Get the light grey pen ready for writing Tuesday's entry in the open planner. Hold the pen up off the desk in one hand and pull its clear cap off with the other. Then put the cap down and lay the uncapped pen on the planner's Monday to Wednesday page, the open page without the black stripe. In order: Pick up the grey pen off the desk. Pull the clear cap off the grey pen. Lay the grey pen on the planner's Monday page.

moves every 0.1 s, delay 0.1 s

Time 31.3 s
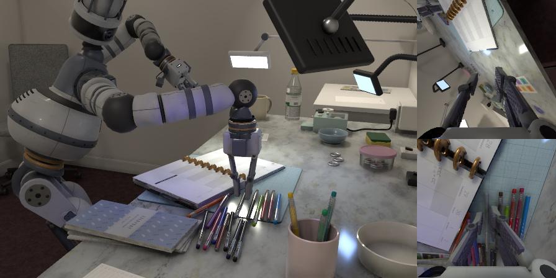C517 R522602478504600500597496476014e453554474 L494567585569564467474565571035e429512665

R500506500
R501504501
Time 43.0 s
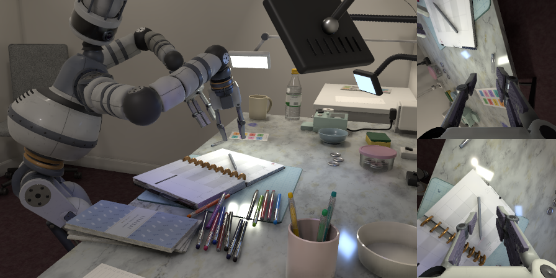C517 R519583540522595522597476507040e464551480 L500586594552581474440557556040e436524666

hold
hold
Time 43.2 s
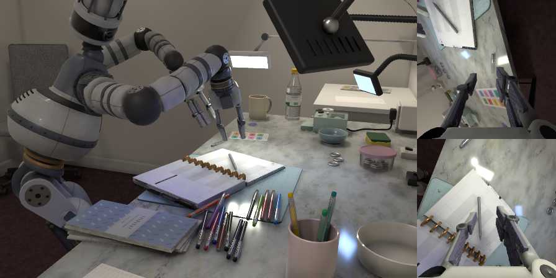C517 R518583540522595522597476507040e464551480 L500586594552581474440557556040e436524666

hold
hold
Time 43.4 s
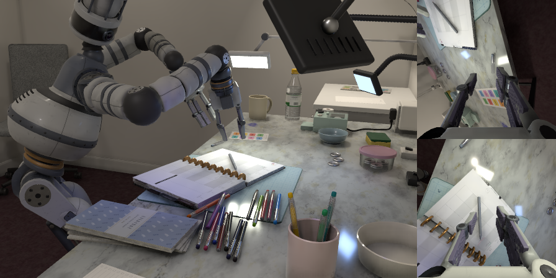C517 R519583540522595522597476507040e464551480 L500586594552581474440557556040e436524666

hold
hold
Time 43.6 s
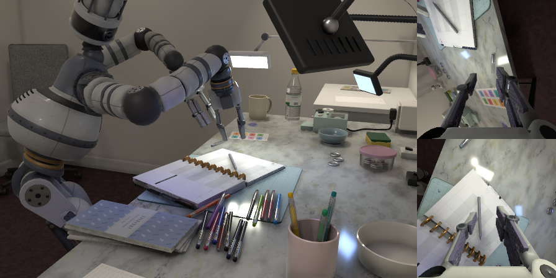C517 R519583540522595522597476507040e464551480 L500586594552581474440557556040e436524666

done
